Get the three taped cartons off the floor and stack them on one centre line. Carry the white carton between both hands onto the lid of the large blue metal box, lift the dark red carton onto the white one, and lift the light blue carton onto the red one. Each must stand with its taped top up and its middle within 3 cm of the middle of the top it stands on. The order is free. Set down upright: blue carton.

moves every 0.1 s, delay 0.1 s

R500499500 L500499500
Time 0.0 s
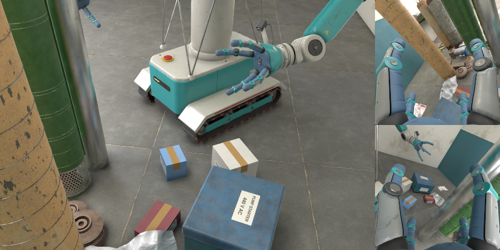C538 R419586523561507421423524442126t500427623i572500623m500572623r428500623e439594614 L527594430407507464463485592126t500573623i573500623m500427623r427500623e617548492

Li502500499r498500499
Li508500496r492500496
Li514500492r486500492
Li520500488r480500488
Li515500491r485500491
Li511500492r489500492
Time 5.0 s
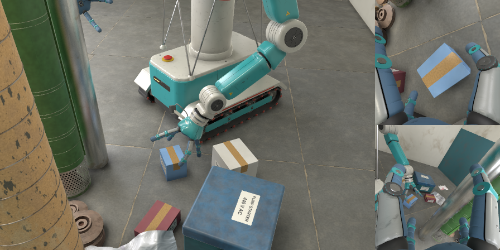C538 R419591523561507421423524442126t500427623i572500623m500572623r428500623e431594622 L489683454445581480467500594117t500565623i596500608m500435623r404500608e572595486

L498503500
L498504500t500497500m500503500
L499505500
L498504500t500500501m500505501
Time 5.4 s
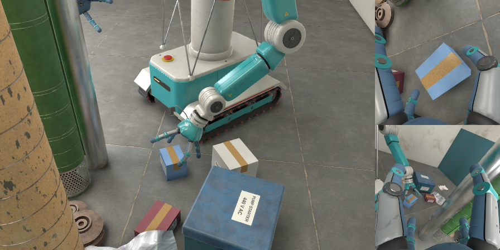C538 R419591523561507421423524442126t500427623i572500623m500572623r428500623e431594622 L488684454445581480467500594105t500559623i596500608m500441623r404500608e570595486

L498504500t500493501i497500503m500515501r503500503
L498504500t500499500i501500500m500499500r499500500
L499504500501500500500t500500499m500496499
L499504500t500503499i501500499r499500499
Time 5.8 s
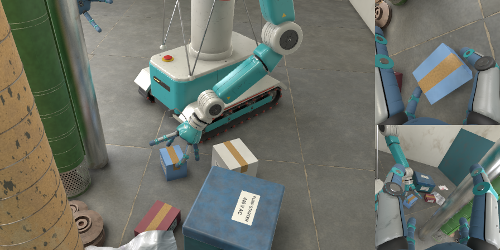C538 R419591523561507421423524442126t500427623i572500623m500572623r428500623e431594622 L488687454445581480467500594092t500555624i596500609m500449624r404500609e568596485

L499504499
L498504500m500499500
L498503500
hold
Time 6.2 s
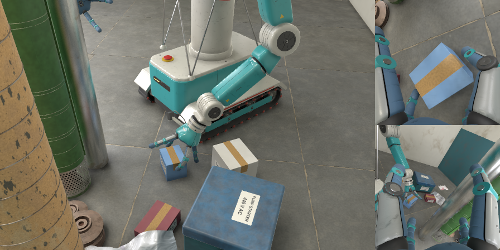C538 R419591523561507421423524442126t500427623i572500623m500572623r428500623e431594622 L487689454445581481467500594102t500558623i595500609m500442623r405500609e566597484

hold
hold
Lt500493500m500507500
Lt500487500m500512500
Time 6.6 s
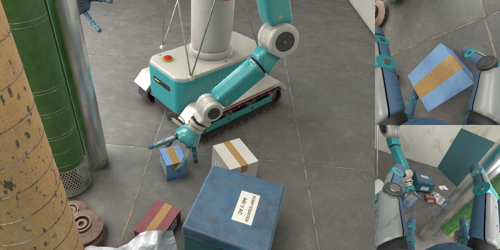C538 R419591523561507421423524442126t500427623i572500623m500572623r428500623e431594622 L487690454445581481467500594102t500558623i595500609m500442623r405500609e566597484

Lm500512500
Lm500512500
Lt500497500m500500501
Lt500504500i501500499m500507500r499500499
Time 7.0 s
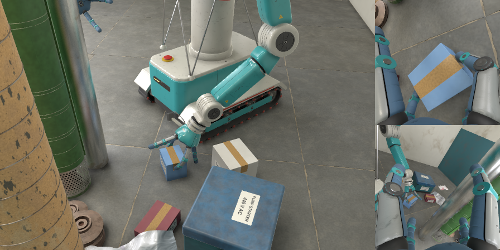C538 R419591523561507421423524442126t500427623i572500623m500572623r428500623e431594622 L487690454445581481467500594082t500547623i595500609m500452623r405500609e566597484

Lt500498500i498500501m500515498r502500501
Lt500491499i495500504m500524496r505500504
Li494500505r506500505
Lt500484498i495500504m500524496r505500504
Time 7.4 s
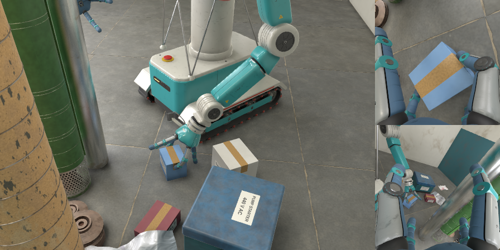C538 R419591523561507421423524442126t500427623i572500623m500572623r428500623e431594622 L487690454445581481467500594080t500549623i592500613m500455623r408500613e566597484

Li497500502r503500502
Li497500502r503500502
hold
L501493500i497500502r503500502
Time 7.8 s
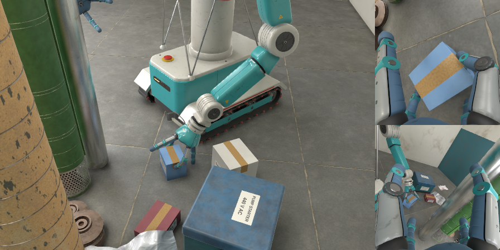C538 R419591523561507421423524442126t500427623i572500623m500572623r428500623e431594622 L487690454445581481467500594079t500548623i586500617m500455623r414500617e566597484

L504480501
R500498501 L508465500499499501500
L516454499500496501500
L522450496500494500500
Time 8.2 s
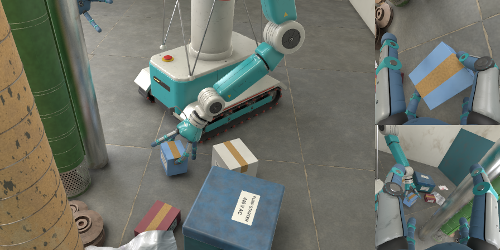C538 R419590523562507421423524442126t500427623i572500623m500572623r428500623e431594622 L490680454445581480465500594079t500548623i583500619m500455623r417500619e576593488

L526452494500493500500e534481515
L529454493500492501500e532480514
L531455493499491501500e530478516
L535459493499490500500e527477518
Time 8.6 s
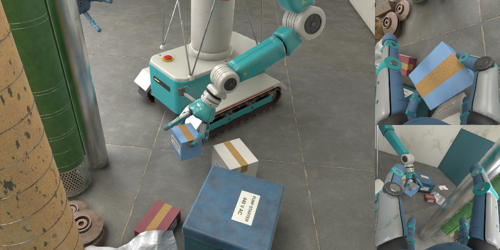C538 R419591523562507421423524442126t500427623i572500623m500572623r428500623e431594622 L500662452447581475457499590079t500548623i583500619m500455623r417500619e587587494

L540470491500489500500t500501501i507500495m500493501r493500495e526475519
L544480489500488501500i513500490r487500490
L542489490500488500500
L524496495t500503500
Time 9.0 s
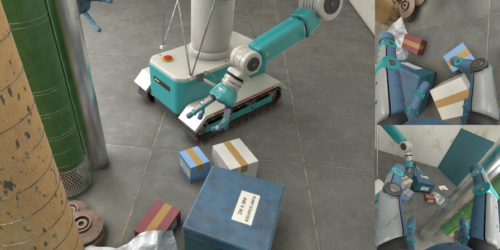C538 R419590523561507421423524442126t500427623i572500623m500572623r428500623e431594622 L520648447452581465441500580062t500539623i591500613m500464623r409500613e600574504

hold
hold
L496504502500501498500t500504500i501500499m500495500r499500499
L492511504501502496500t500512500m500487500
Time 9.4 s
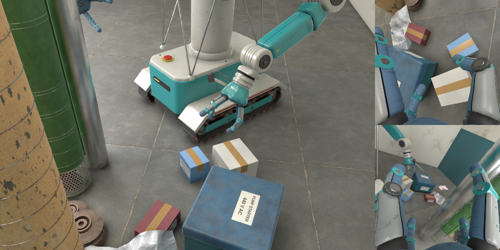C538 R419590523561507421423524442126t500427623i572500623m500572623r428500623e431594622 L523648447454581464438500578068t500541623i596500609m500460623r404500609e600574504

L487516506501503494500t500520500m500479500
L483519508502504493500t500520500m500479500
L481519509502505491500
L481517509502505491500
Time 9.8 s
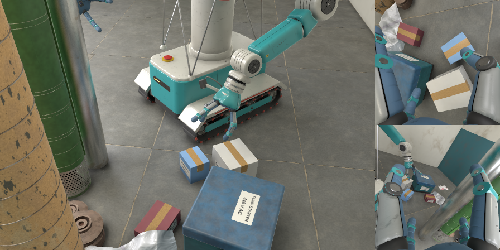C538 R419590523561507421423524442126t500427623i572500623m500572623r428500623e431594622 L517656450460586468442504582109t500562623i596500608m500439624r404500608e592581503

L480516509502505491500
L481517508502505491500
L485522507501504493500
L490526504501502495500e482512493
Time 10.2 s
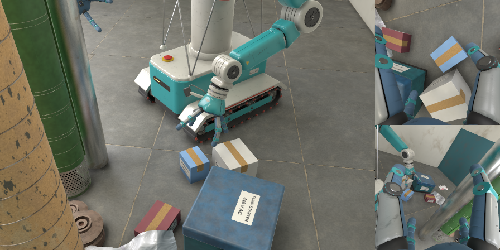C538 R419590523561507421423524442126t500427623i572500623m500572623r428500623e431594622 L510663453469591473449508585117t500565623i596500608m500435623r404500608e584587501

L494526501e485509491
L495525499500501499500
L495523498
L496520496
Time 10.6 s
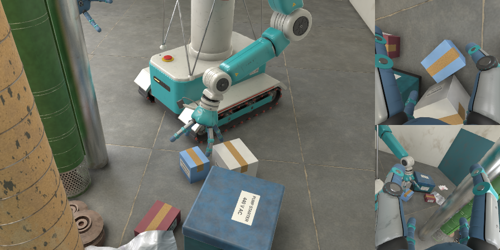C538 R419590523561507421423524442126t500427623i572500623m500572623r428500623e431594622 L506675454473593474451510587117t500565623i596500608m500435623r404500608e577592499

L497515496
L497510497
L499505498
hold
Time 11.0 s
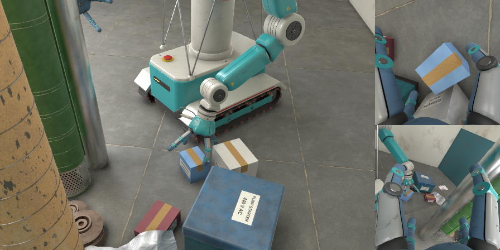C538 R419591523561507421423524442126t500427623i572500623m500572623r428500623e431594622 L505683452473593474451510587117t500565623i596500608m500435623r404500608e572594496

L500498500
hold
L500499500t500494500m500504500
L500501500t500493500m500505500
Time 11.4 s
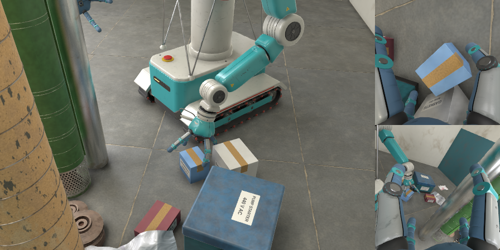C538 R419590523561507421423524442126t500427623i572500623m500572623r428500623e431594622 L505683452473593474451510587117t500565623i596500608m500435623r404500608e572594496

L499503500
L499505500m500504500
L499505500t500502500m500501500
L500504500t500498501i498500501m500508501r502500501
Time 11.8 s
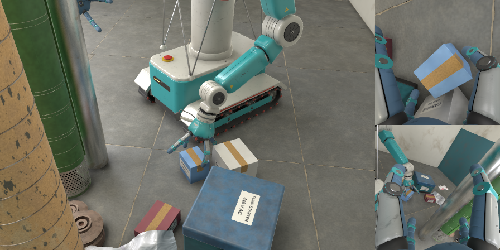C538 R419591523561507421423524442126t500427623i572500623m500572623r428500623e431594622 L504685452473593474451510587105t500558623i596500608m500440623r404500608e571595496

L500504500t500499500i499500500m500501500r500500499
L499504499t500496501i499500500m500508501r501500500
L499504499t500500499i502500499m500498499r498500499
L499504500r500500501
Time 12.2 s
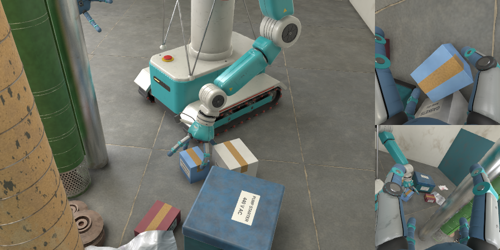C538 R419590523561507421423524442126t500427623i572500623m500572623r428500623e431594622 L504688452473593474451510587100t500557624i595500609m500444624r405500609e569595495

L500504500r500500501
L500504500t500501500m500498500r501500500
L499503500
Lr499500499
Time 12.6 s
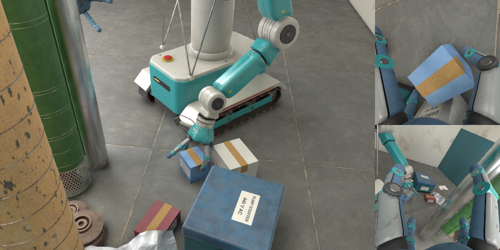C538 R419590523561507421423524442126t500427623i572500623m500572623r428500623e431594622 L504690452473593474451510587102t500558623i597500608m500442623r404500609e568596495

Lr497500497
Lr497500497
Lr497500497
Lt500492500m500507500r498500498
Lt500488500m500512500
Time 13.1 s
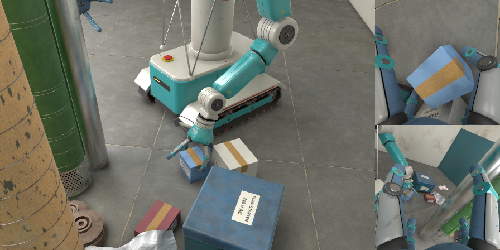C538 R419591523561507421423524442126t500427623i572500623m500572623r428500623e431594622 L504690452473593474451510587103t500558623i597500608m500442623r406500611e567596495

Lt500489500m500512500
Lt500493500m500512500
L500499500t500496500m500499500
Lt500505500m500504500
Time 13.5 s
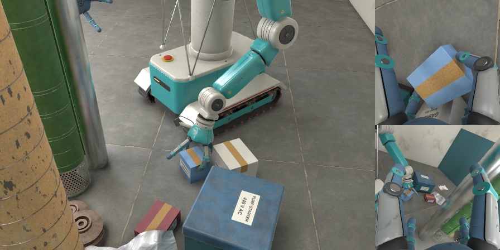C538 R419590523561507421423524442126t500427623i572500623m500572623r428500623e431594622 L504690452473593474451510587083t500547623i597500608m500451623r406500611e567596495

Lt500498500i498500502m500514499r499500500
Lt500491499i495500504m500525496r502500502
Lt500487499i493500505m500526495r505500504
Lt500483498i494500505m500528494r505500504
Lt500482497i495500504r506500504
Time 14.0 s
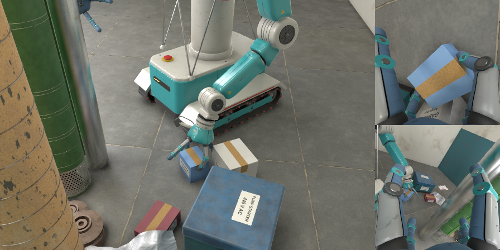C538 R419591523561507421423524442126t500427623i572500623m500572623r428500623e431594622 L504690452473593474451510587080t500548623i592500612m500455623r408500612e567596495

Li494500504r505500504
Lr505500503
L500493500i495500503r506500503
L499480500t500483498i494500503m500528494r504500502
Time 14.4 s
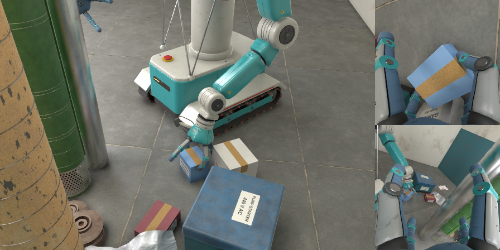C538 R419591523561507421423524442126t500427623i572500623m500572623r428500623e431594622 L504690452473593474451510587080t500548623i585500617m500454623r414500617e567596494

L498465498i494500503r505500503e517494503
L498453498i494500503r505500503e521492503
L499444499500499500500i495500503m500527494e520491505
L499441499
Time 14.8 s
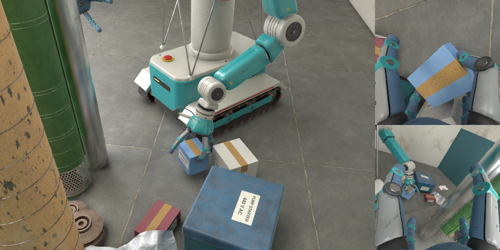C538 R419591523562507421423524442126t500427623i572500623m500572623r428500623e431594622 L503678451473593474451510587080t500548623i579500620m500455623r420500620e573594496

L507446497500498500500
L521454494500494500500
L536467491500490501500
L546484489500487501500e527480512
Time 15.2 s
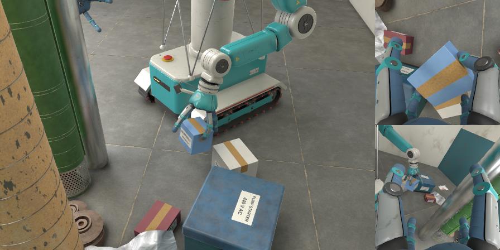C538 R419590523561507421423524442126t500427623i572500623m500572623r428500623e431594622 L507655450475593474447510584080t500549623i576500622m500456623r423500622e582589499

L551495488500486500500e525479512
L553498487500485500500e521480513
L554499487499485500500e520480512
L554499488499485500500
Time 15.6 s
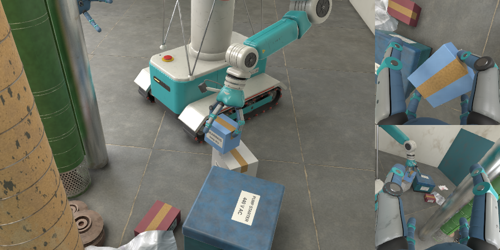C538 R419590523561507421423524442126t500427623i572500623m500572623r428500623e431594622 L529652445480593469431509572080t500550623i576500622m500456623r423500622e593580505

L554498488500485499500
L552499487500485500500
L552504487500486500500
L551511488500486499500
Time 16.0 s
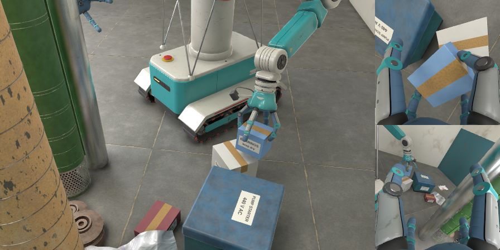C538 R419590523561507421423524442126t500427623i572500623m500572623r428500623e431594622 L553652439488593465416509554080t500550624i576500622m500456623r423500622e600572509

L549519489500487499500e504496496
L544527491500488500500e501502491
L540532491500489500500
L537536491500490500500
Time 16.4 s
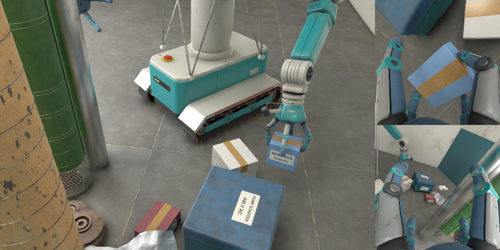C538 R419590523561507421423524442126t500427623i572500623m500572623r428500623e431594622 L574661434495593464407510536080t500550624i576500622m500456623r423500622e602570508

L536537492499490500500
L532537493500491499500
L525533495500493499500
L515528497500496500500
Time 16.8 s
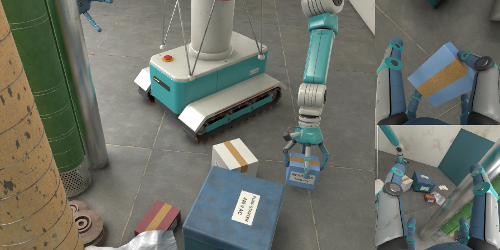C538 R419590523561507421423524442126t500427623i572500623m500572623r428500623e431594622 L590678430501593463403510522080t500550624i576500622m500456623r423500622e598577500

L507522500
L502516499
L500510500
L500503501
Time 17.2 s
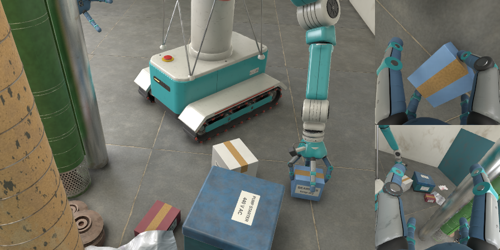C538 R419590523561507421423524442126t500427623i572500623m500572623r428500623e431594622 L594689429502593463402510518080t500549623i576500622m500456623r423500622e594581492

hold
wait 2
L500501501t500483498i500500499m500523495
Lt500491501i500500499m500512500r501500500
Lt500507503i499500500m500496503r503500501
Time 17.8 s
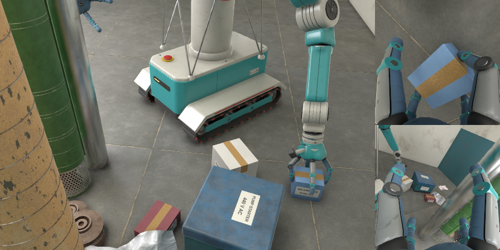C538 R419591523561507421423524442126t500427623i572500623m500572623r428500623e431594622 L594690429502593463402510518080t500549623i576500622m500456623r423500622e593582491

Lt500519501i498500501m500481502r504500501
Lt500523498m500476499r503500501
L499499499t500516497i498500501m500480498
Lt500508498m500486498
